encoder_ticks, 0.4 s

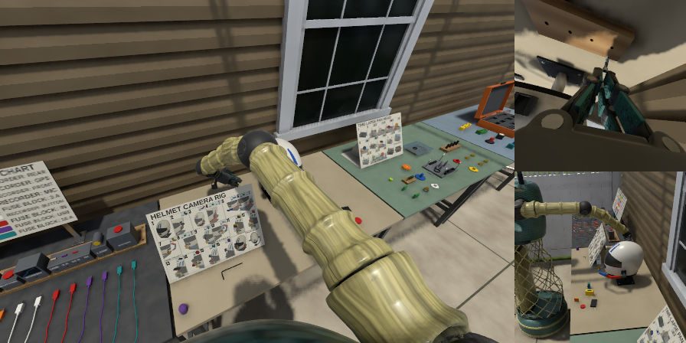R joints 93 -7 24 49 104 71 -52, 967 -123 907, 17 -67 -72, 96 27 -2, 6. Torso joints 826. Base. Head -15 40. Camera 133 -22 1684, 74 -20 -64, -26 -97 0
3105,1969,2318,2600,3227,2851,1457,6,826,0,0,2048,1880,2504

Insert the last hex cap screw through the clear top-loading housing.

3223,1998,2318,2752,3225,2871,1233,0,825,0,0,2048,1880,2504
